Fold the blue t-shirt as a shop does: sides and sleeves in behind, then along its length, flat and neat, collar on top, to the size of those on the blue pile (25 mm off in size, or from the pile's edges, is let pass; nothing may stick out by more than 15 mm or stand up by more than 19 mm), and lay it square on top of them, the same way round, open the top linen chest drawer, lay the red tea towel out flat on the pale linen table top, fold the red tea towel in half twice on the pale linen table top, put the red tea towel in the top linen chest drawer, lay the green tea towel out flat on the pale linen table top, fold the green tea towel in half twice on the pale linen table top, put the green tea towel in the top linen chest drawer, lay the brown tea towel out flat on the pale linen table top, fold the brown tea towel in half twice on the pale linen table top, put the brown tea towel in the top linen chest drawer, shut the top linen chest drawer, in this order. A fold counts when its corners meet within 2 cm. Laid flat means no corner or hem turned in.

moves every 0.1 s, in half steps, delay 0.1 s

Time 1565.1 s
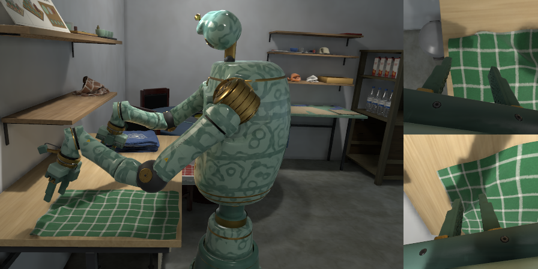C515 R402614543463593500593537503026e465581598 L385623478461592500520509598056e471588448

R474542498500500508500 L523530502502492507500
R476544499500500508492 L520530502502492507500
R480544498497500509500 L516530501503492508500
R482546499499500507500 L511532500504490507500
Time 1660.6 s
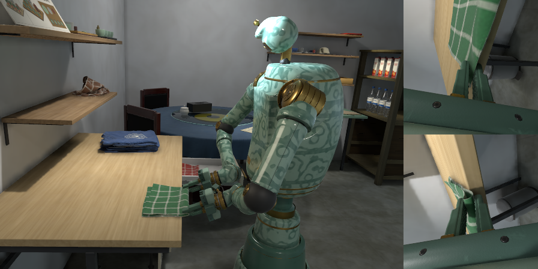C515 R487648561407537498537593501014e533591625 L490648509407537498537593501008e545596445

hold
hold
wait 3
R500494500 L500496500
R500490500500500497500 L500492500500500497500
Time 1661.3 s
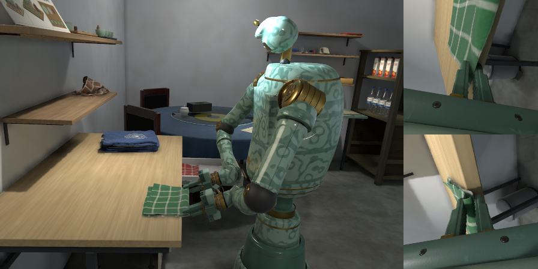C515 R487649561407537498537593501014e534591625 L490648509407537498537593501008e545596445

R499484499 L497486500501500496500
R496480499500500497500 L496482502501500496500
R496478502500500497500 L494478500500500497500
R496478502501500496500 L493476499498500496500
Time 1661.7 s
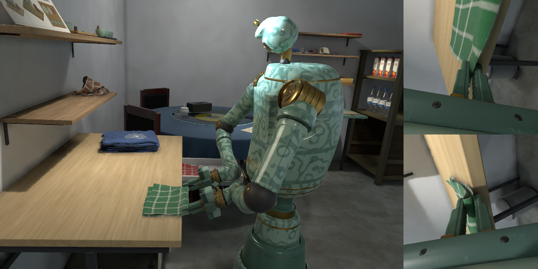C515 R487645561408539498539592501014e533590627 L489645509408540498540592501007e544595444

R494474500501500493500 L490472499498500493500
R490470499500500492500 L489470500501500490500
R484464499500500489500 L484466499501500490500
R482462499500500489500e478474512 L480462501500500489500e478482488
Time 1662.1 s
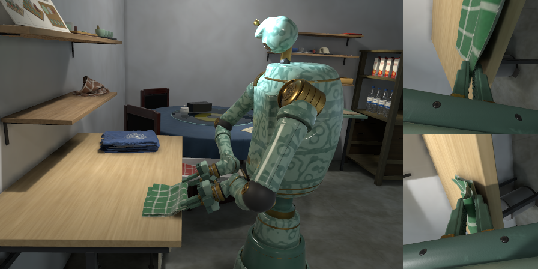C515 R485640561410544498544590501014e531587629 L487640509411545498545589501007e542592441

R479456499500500489500 L477456501500500489500e476480491
R479456499500500489500 L476454499500500489500e479480491
R479454499500500489500 L479454499500500489500e480482492
R480452501500500489500 L480454501501500487500
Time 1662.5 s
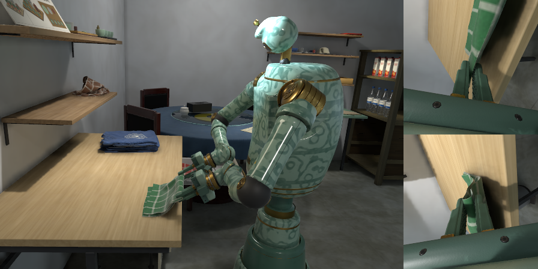C515 R480631561415552498552585501014e526581632 L482631509415552498552585501007e538588439

R480452501500500489500 L480454501500500489500
R483454500501500490500 L482454499501500490500
R484452499501500490500 L483450500501500490500
R484450499501500490500 L483450500501498490500
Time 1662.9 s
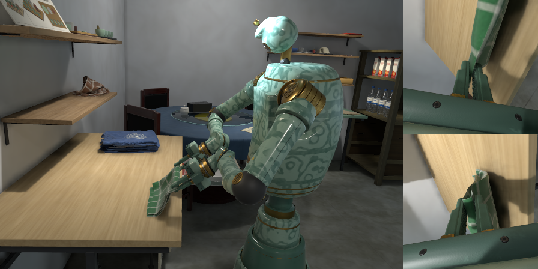C515 R476621561419559498559581501014e523576634 L478621509419559499559581501007e534585438

R484448499500500492500e480472503 L483450500500498489500
R483448500500500492500 L483448500498500490500
R483448500500500489500 L484446499500500492500e475482506
R486446500500500489500 L484446499501500490500
